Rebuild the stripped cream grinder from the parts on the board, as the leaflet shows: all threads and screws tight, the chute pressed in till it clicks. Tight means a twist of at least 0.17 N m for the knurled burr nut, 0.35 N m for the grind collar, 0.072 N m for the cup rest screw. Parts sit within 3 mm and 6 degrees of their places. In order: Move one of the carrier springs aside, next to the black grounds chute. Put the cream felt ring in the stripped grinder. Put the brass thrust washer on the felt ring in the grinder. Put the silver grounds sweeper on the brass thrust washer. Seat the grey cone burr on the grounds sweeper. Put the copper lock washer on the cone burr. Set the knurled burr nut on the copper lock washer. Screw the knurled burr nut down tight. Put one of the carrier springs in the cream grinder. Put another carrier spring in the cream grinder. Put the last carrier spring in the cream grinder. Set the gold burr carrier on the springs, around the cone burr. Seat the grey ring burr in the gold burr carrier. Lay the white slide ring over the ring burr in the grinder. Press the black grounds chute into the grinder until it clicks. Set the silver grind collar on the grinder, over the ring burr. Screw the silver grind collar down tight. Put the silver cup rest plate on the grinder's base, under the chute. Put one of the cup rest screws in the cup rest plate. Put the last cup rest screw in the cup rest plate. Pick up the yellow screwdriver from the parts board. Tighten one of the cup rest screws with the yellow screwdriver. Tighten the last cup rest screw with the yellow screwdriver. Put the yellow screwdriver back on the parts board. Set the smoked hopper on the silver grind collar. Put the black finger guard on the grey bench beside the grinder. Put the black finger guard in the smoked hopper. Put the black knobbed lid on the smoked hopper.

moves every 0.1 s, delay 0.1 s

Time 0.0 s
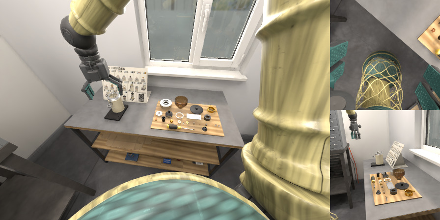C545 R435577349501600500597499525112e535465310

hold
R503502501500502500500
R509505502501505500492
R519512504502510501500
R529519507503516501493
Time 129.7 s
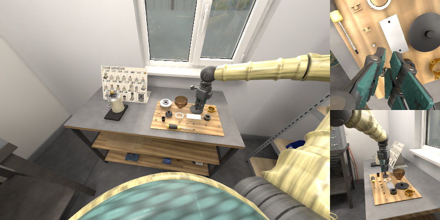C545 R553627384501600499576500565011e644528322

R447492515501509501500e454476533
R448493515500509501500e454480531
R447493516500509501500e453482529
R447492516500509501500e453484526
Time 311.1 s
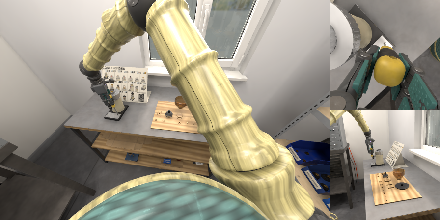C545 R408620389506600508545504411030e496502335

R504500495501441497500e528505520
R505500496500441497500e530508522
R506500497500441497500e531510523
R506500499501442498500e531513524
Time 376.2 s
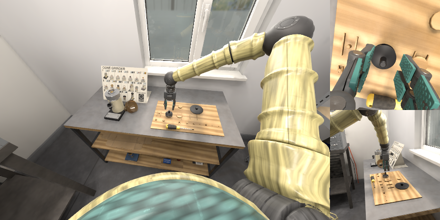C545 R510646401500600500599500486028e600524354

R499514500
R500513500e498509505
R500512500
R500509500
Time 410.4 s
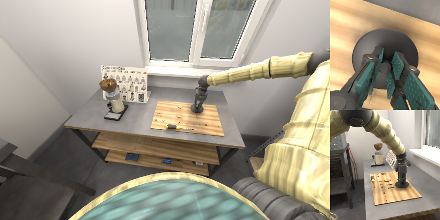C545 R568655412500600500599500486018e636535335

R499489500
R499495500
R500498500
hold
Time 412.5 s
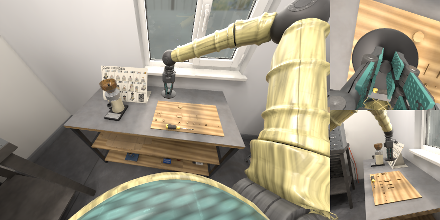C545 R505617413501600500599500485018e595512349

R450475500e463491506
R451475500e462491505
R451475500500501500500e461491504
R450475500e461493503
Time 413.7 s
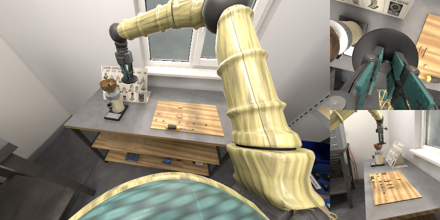C545 R436588415500600500598500483018e535507354

R446497501501501500500e448514498
R446500500e448518497
R450503500
R457508500
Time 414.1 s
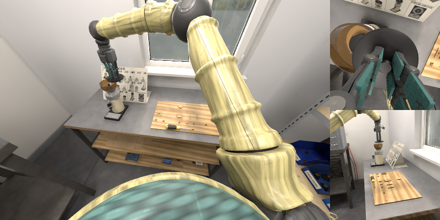C545 R415587415500600500598500482018e518513353

R473511501
R488513501
R498507501
hold
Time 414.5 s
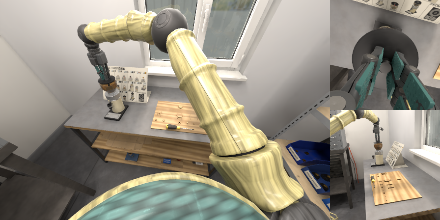C545 R402591415500600501598500482018e504519352

hold
hold
R501502500
R501504500
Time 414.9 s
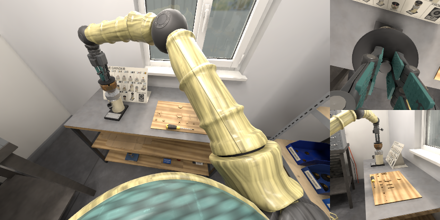C545 R402592415500600501598500482018e504519352

R500505500
R500505500
R500505500
R500505500
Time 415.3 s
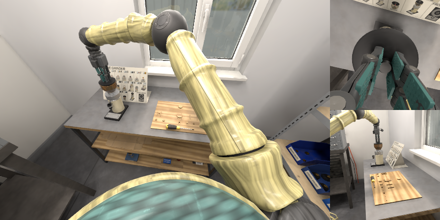C545 R402594415500600501598500482018e504520352

hold
hold
hold
hold
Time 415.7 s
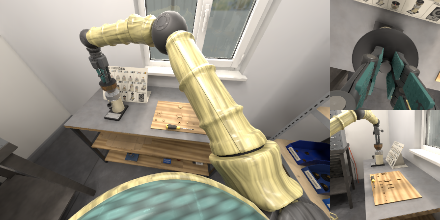C545 R402595415500600501598500482018e504520352

hold
R500500499500500500510
R500500499500500500508
hold
hold
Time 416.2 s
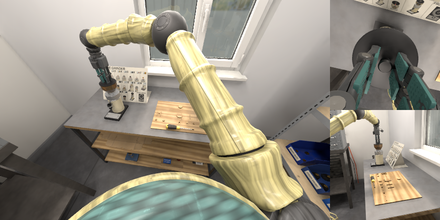C545 R402595415500600501598500482026e504520352

R500497500
R500491500
R502481498e504495499
R504471496
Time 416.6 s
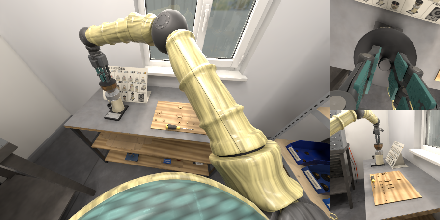C545 R402593415500600501598500482026e504520352

R513469490500500500530
R526473481
R536480474500500500540
R540485471499500500535e549468494
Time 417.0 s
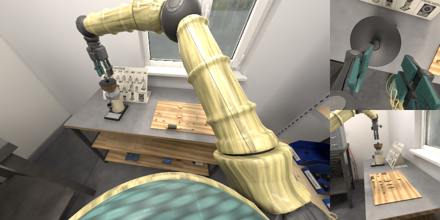C545 R412580408500600502598500482070e517506349

R537489471499500500535e546475495
R533491475e540479494
R526492480499500500509
R518494486
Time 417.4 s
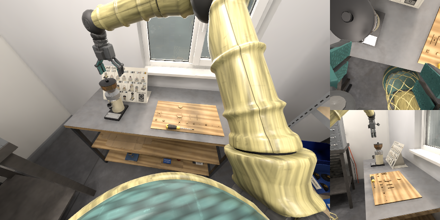C545 R425576398499600502598501482107e532498347

R509498492
R503500497
hold
hold
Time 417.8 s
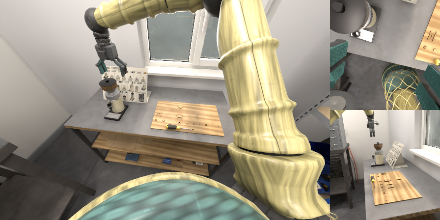C545 R429575395499600501598501482112e538495345

hold
hold
hold
hold
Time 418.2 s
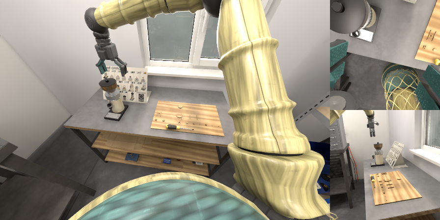C545 R429575395499600501598501482112e538495345

hold
hold
hold
hold
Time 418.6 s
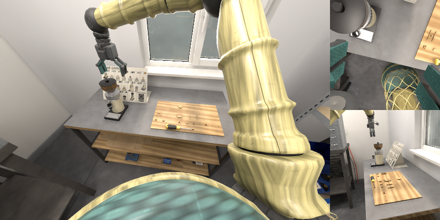C545 R429575395499600501598501482112e537495345

done
